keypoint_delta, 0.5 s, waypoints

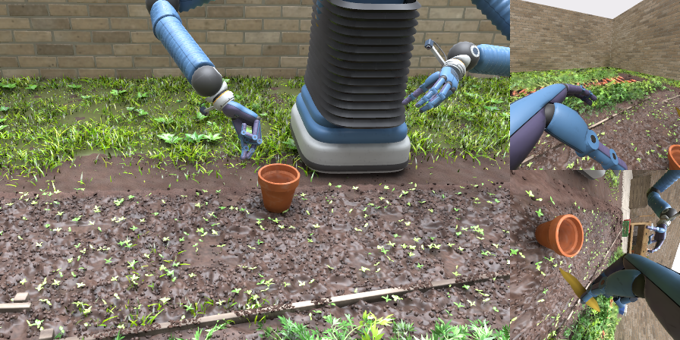R -11 586 1226, 11 78 -62, 96 7 26, 0, tips 16 31 144, 15 44 143, 7 37 75, -9 36 57. L 447 443 1272, -74 65 -17, -1 25 97, 116, tips 15 27 139, 24 -111 142, 6 -111 143, -9 -31 70. Camera 896, 1 46 89, 100 -2 0

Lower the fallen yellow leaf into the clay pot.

R573528602547453464546449467t499509499i502489495m500499498r500500500 L500501500500499500500499500t500500500i500501500m500501500r500500500
